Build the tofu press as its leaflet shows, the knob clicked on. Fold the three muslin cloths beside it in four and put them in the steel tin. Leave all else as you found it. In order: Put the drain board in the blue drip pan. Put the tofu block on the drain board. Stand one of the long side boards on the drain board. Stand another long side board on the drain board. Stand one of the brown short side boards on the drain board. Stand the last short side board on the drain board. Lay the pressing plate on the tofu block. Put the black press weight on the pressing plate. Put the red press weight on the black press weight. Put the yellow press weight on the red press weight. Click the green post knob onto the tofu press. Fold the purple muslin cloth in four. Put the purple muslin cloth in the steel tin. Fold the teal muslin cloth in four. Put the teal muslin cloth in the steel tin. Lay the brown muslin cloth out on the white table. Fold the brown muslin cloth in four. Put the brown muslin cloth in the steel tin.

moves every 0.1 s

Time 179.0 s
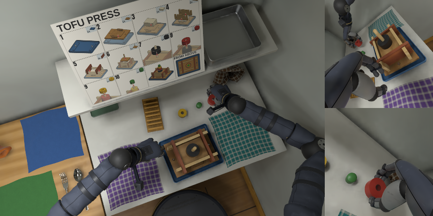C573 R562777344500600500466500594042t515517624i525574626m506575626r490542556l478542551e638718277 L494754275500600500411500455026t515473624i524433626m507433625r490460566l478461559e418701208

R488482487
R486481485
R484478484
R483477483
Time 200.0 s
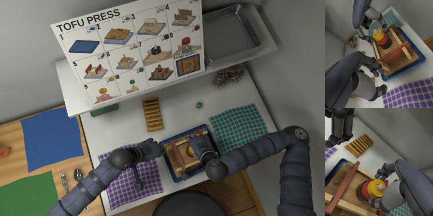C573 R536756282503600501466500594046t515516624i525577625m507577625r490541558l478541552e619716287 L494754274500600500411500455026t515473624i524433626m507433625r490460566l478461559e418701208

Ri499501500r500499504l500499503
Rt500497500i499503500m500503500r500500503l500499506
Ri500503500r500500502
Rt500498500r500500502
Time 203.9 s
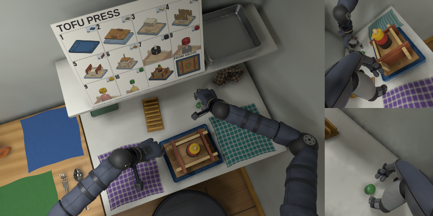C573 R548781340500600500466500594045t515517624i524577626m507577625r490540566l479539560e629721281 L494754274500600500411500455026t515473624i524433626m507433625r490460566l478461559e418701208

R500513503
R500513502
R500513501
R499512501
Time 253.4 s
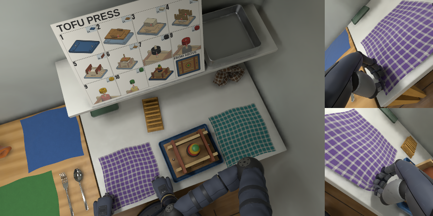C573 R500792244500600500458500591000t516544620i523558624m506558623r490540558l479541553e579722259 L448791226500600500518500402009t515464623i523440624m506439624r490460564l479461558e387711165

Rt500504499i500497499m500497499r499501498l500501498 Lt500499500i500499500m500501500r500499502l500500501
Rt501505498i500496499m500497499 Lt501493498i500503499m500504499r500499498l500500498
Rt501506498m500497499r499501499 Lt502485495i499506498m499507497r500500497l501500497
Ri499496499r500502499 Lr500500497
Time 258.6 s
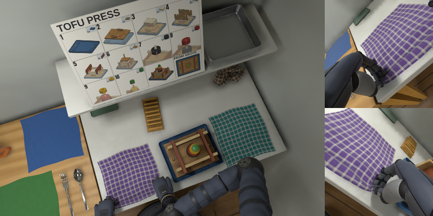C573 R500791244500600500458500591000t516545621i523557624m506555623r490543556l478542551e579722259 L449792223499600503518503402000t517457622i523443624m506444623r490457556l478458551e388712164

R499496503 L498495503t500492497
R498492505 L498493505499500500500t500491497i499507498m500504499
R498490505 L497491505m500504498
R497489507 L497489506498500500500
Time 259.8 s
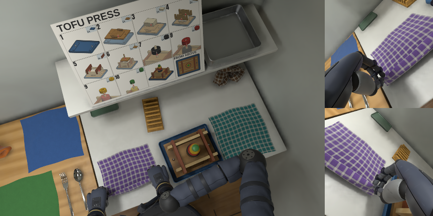C573 R495779255500600500458500591000t516545621i523557624m506555623r490543556l478542551e578714265 L444779234500600500519500402000t516456622i523444625m505449622r490457556l478458551e384704168

R494490512 L495490513500499500500
R495491512 L495491512e499492508
R496493511 L495492510
R496494508 L496493508500499500500
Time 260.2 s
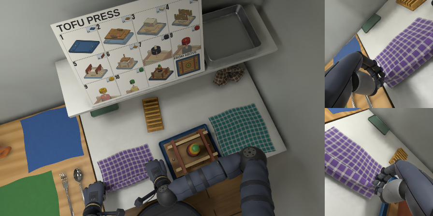C573 R493775261500600500458500591000t516545621i523557624m506555623r490543556l478542551e578711267 L442775240500600500520500402000t516456622i523444625m505449622r490457556l478458551e384701171

R497494507 L497495507
R498496505 L498496505
R499498504 L498497503
R499499502
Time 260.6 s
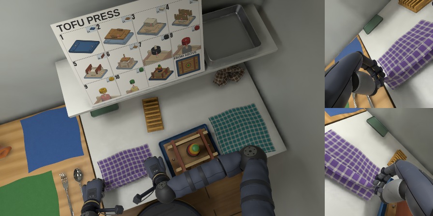C573 R492773263500600500458500591000t516545621i523557624m506555623r490543556l478542551e578710268 L441773242500600500521500402000t516456622i523444625m505449622r490457556l478458551e384700172

hold
L500500500
hold
L500500501
R499501502499500500500 L499501503499500500500
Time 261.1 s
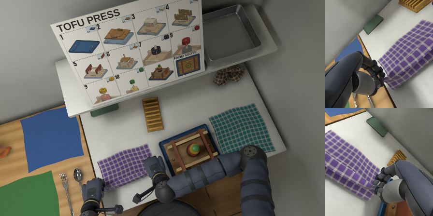C573 R492773263500600500458500591000t516545621i523557624m506555623r490543556l478542551e577710268 L441773243500600500521500402000t516456622i523444625m505449622r490457556l478458551e384700172

R498502505498500499500 L498502505498500500500
R497502508497500499500 L498503508497500500500
R497503510497500499500 L497503510496500499500
R497504511496500498500 L496504512496500499500
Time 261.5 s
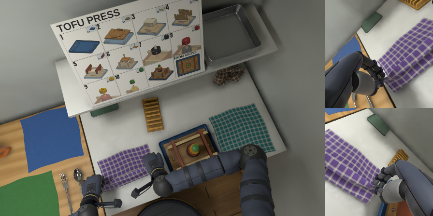C573 R491775267502600495458505591000t516545621i523557624m506555623r490543556l478542551e577709268 L439774246501600495521495402000t516456622i523444625m505449622r490457556l478458551e384699175

R496505512495500498500e495493505 L495504513496500499500
R495505514495500498500 L495505515495500499500
R494506516494500497500 L495505516494500499500
R494506516494500497500 L495506516494500499500
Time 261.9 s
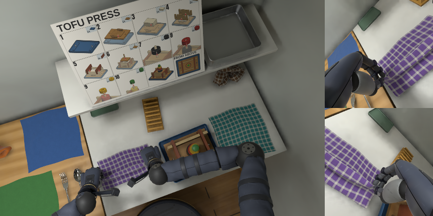C573 R488777273506599487458514590000t516545621i523557624m506555623r490543556l478542551e574707270 L437777252503599487521486403000t516456622i523444625m505449622r490457556l478458551e386699180

R495507515494500498500 L495507516494500498500e505494517
R495508515494500498500 L494507515493500498500e506495517
R495509514494500497500 L494508514493500499500e507498516
R495510513494500497500 L496511513493500499500
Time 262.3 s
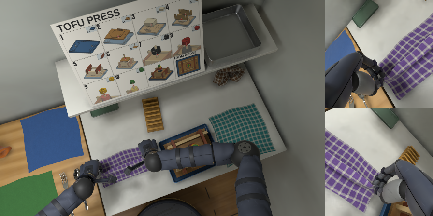C573 R486781278510597478459524588000t516545621i523557624m506555623r490543556l478542551e571706271 L435780258505597477520476405000t516456622i523444625m505449622r490457556l478458551e389697187

R496511512494500497500 L496512513493500498500
R497512511493500497500 L496512512493500498500
R497512510493500497500 L496512511493500499500
R497511509494500497500 L497511510493500499500
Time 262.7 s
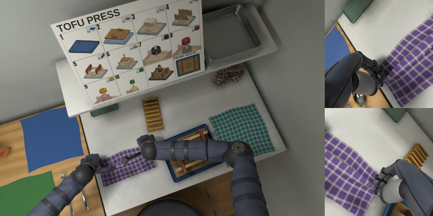C573 R485786283515594468460535585000t516545621i523557625m506555623r490543556l478542551e566707271 L434786263507594466520465408000t516456622i523444625m505449622r490457556l478458551e393699194

R497509508495500498500 L497510508494500499500
R498508507496500498500 L497508506496500499500
R498506505497500498500 L498506505497500499500
R499504504498500499500 L499504504498500500500
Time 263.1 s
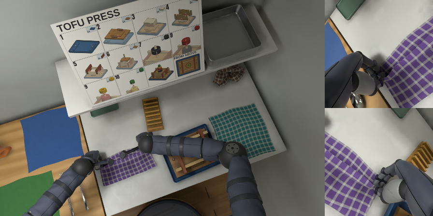C573 R484789285518591462461541582000t516545621i523557625m506555623r490543556l478542551e561708270 L433789266509591460519459411000t516456622i523444625m505449622r490457556l478458551e396700198

R499503503 L499503503498500500500
R500502501499500500500
hold
R500500500 L500500500
hold
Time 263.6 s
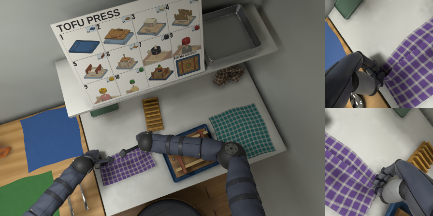C573 R484790286518591461461543582000t516545621i523557625m506555623r490543556l478542551e560708270 L432789266509591459519458411000t516456622i523444625m505449622r490457556l478458551e398701200

Rm500496499
Rt500499499i500500499m500502500r500499502l500499501 Lt500500499i500501499m501495502r500501502l500501501
Rt499486503i501509501m500511502r500498506l501498505 Lt500514502i500491500m501486503r500502506l501502505
Rt499478503i501515501m500517502r500497507 Lt499522503i500485501m501484503r500501506l501503506
Rt499479503r500499507l500499503 Lt499521503i500485501m500483502r500501504l501502507
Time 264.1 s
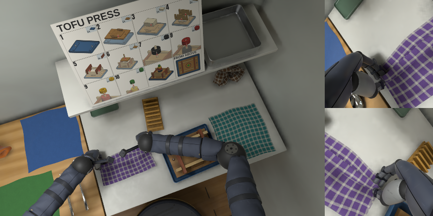C573 R484790286518591461461542582015t515534624i524564625m506565625r490541561l479540555e560708270 L432789266509591459519458411014t516466623i523436625m506438625r490458561l479460555e398701200

Ri500509500l500500502 Lr500500502
Ri500507500m500505500r500500502 Li501494500r500500502l500500502
Rr500500502l500500502 Li501495500r500500502l500500501
Ri500505501m500504501l500500502 Li501495500r500500502
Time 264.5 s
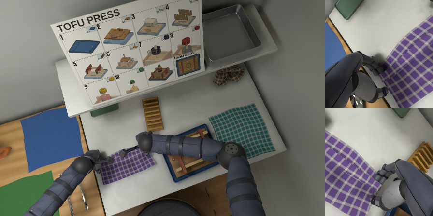C573 R484789286517591462461542582034t515521625i523570624m506571624r490540565l478540557e560708270 L432789266509591459519458411034t515479625i523430625m506429625r490459564l479461559e398701200

Ri500505501 Lm500498500
Ri500506501 Li501495501r500501501
Lr500501501
Ri501505501l501499501 L500502500m500498500
Rm501503501
Lm501499500r500500501
R501502500i501505502 L500502500
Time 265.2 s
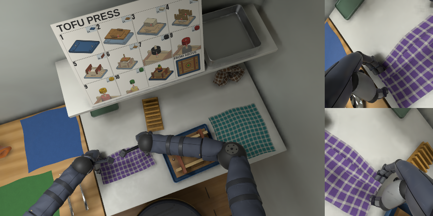C573 R484789286517591462461542582036t515521625i524572625m507573625r490540566l479539559e560708270 L432789266509591459519458411036t515479625i524428625m507427625r490460566l479461560e398701200

R501499500501500500500m500503501 L500499500500500500500i500495501
R500495500502500500500 L500494499502500501500
R500490499503500501500i501504500m499500500 L500489499504500501500m499500500
R501486498505500502500i500500499m500498499 L500486498505500501500i500501500m499501500
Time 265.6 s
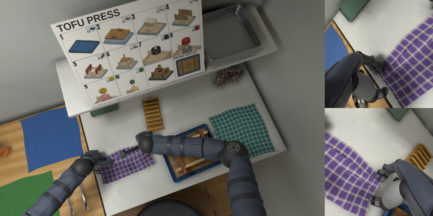C573 R484786286516592465461538584039t515521625i524576626m506575626r490540566l479539560e562707271 L432786266508592463519462410039t515479625i524424626m507427625r490460566l479461560e396700198

R503484494507500503500i500497499e513491504 L502484494507500501500i500504500
R505485489509500504500i499496499 L504485489509500502500
R508488483511500505500m500499500 L506488483512500503500e486495480
R509491479512500506500 L508491479514500503500
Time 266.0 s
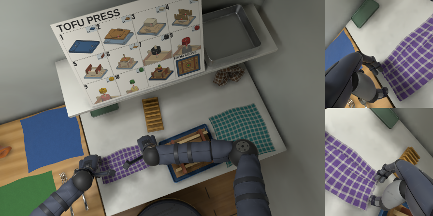C573 R486780281510597479459523588037t515521625i524573625m507573625r490540566l479539560e569705272 L434780261504597478520477405036t515479625i524427626m506428625r490460566l479461560e390697191

R510493479512500506500 L509493478514500502500
R509495480511500505500 L508495479512500502500
R507496483510500504500 L506496483510500502500
R505497487508500504500 L505497487508500502500
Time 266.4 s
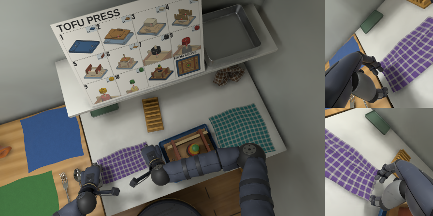C573 R489778274503600494458507590036t515521625i524572625m507573625r490540566l479539560e576707269 L437778254501600494521493402036t515479625i524428626m506428625r490460566l479461560e386699181

R504497491505500503500 L504497491506500501500
R503498494503500502500 L503498494504500501500
L502499497
R500500499
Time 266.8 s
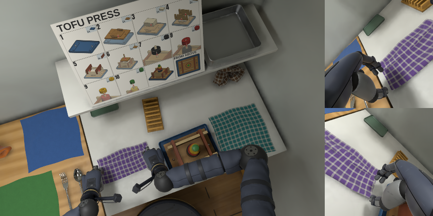C573 R490777272499600500458500591036t515521625i524572625m507573625r490540566l479539560e578709268 L438777252500600500521500402036t515479625i524428626m506428625r490460566l479461560e386701177

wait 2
R500500500
hold
R501501500
hold
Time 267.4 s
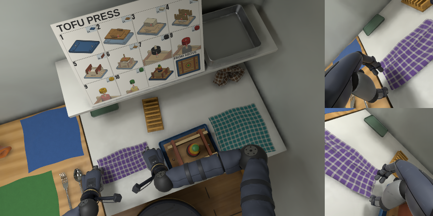C573 R490777272499600500458500591036t515521625i524572625m507573625r490540566l479539560e578709268 L438777252500600500521500402036t515479625i524428626m506428625r490460566l479461560e386701177

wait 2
Lt500501500i499498500m500501500
Lt500509501i498489501m499511494
Lt500521501i496477501m499524477
Lt501526500i495475499m500527458
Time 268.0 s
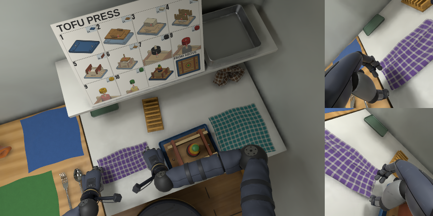C573 R490778272500600500458500591036t515521625i524572625m507573625r490540566l479539560e578709268 L438777252500600500521500402041t515484625i523421627m506434622r490460566l479461560e386701177

Lt500524498i494478497m501517461
Lt500515497i496488497m500503476
Lt500507498i497494498m501501491
Lm500500495
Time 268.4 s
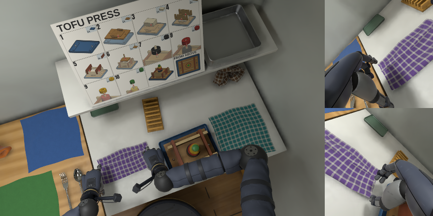C573 R490778272500600500458500591036t515521625i524572625m507573625r490540566l479539560e578709268 L438777252500600500521500402071t515511623i516394624m506456578r490460566l479461560e386701177

hold
Rt500499500i500502501m500499500
Rt500492501i499510502m499492496
Rt500481501i496519501m498478479
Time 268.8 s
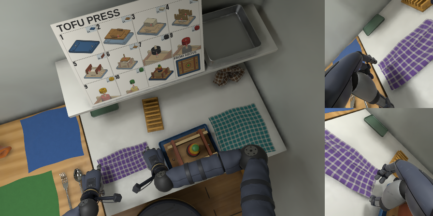C573 R490778272500600500458500591039t515519625i523576626m506570625r490540566l479539560e578709268 L438777252500600500521500402072t515512623i515394624m506456575r490460566l479461560e386701177

Rt500473500i495528499m499472459
Rt500474498i493520498m501480459
Ri495514497
Rm501500488
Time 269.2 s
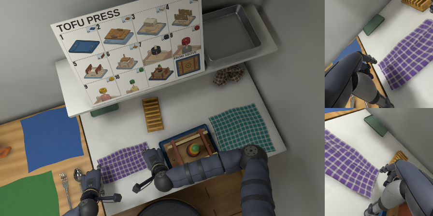C573 R490778272500600500458500591068t515490624i516603625m506543580r490540566l479539560e578709268 L438777252500600500521500402072t515512623i515394624m506456575r490460566l479461560e386701177

Rm500501494
hold
hold
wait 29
R501502499501500500500t500510501i499494501 L500502499501500500500t500495502i500512502
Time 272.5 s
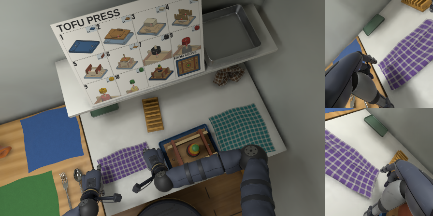C573 R490778272500600500458500591071t515488623i515604624m506544574r490540566l479539560e578709268 L438777252500600500521500402072t515512623i515394624m506456575r490460566l479461560e386701177

R501503499502500500500t500516501i499488501 L501504498502500500500t500489502i500518502
R501504498502500501500t500515501i500488501 L501504497502500500500t500488501
R501505497502500501500t500512500 L501504497502500501500t500488500i500511500
R502505497502500501500t500513500i500493499 L501505497502500501500i499511500
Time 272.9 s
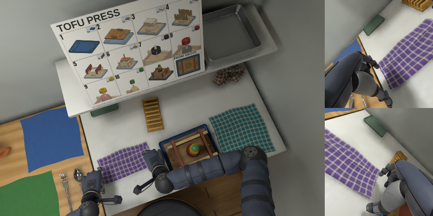C573 R491779271499600502458498591049t515503624i515591626m506544574r490540566l479539560e578710267 L438779251500600502521502402053t515502625i515412626m506456575r490460566l479461560e386703176

R502505498502500501500t500514500i500491499e500500500 L501505497502500500500i499511500
R502505499502500501500t500512500i500490500 L501505497502500500500t500497498i500511500
R501504499502500501500t500510500i500488500 L501505497502500501500t500491500i500512500e501502500
R502505498502500501500t500508500i500488500 L501504498502500501500t500488500i500513500
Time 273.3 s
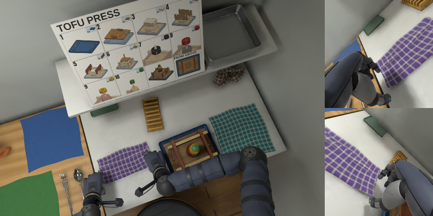C573 R491781271497600505458494590029t515518624i515581625m506544574r490540566l479539560e578711267 L439781250499600505521505402039t515494624i515424626m506457574r490460566l479461560e386704175

R502504498502500501500t500508500i500488500 L501504498502500500500t500488500i500507500
R502505498502500501500t500509500i500489500 L501505498502500500500t500490500i500506500
R501505498t501503499i501495499r500500499 L500505498502500501500t500490500
R501505498501500500500t500501500i500496500 L501505498502500500500t500489500
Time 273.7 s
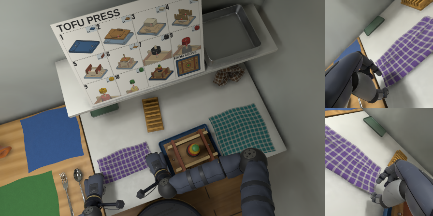C573 R492783270496600508458491590011t515528624i515566625m506543574r490540566l479539560e579713266 L439783249498600509521509403018t515479625i515435626m506457574r490460566l479461560e387706174

R501504499502500500500t500501499i500496499 L501505498502500500500t500499500i500504499
R501505499t501508498i501490498m500500498r500500498l500500498 L500504498t500494498i501508497m500500498r500500498l500499499
R501505499501500501500t500500501i500499500m500500501r500500501l500500501 L501504498t500498500i500501500m501500500r500501500l501500500
R501505499t500504499i500496499m500500499r500500499l500500499 L501505499t500493499i500503499m500500499r500500499l500500499
